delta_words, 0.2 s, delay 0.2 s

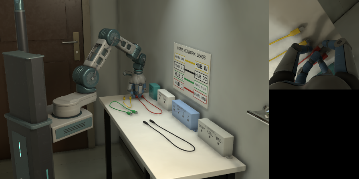R 13 645 2106, -5 99 13, 93 0 36, 17, tips 0 -20 158, 47 0 158, 0 16 158, 12 0 137. Base. Camera 666, 0 28 96, 100 0 0

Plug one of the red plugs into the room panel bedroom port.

R left 9 up 3 near 4 tipaway 0 close 1t500500500i500500500m500500500r500500500 B500500500
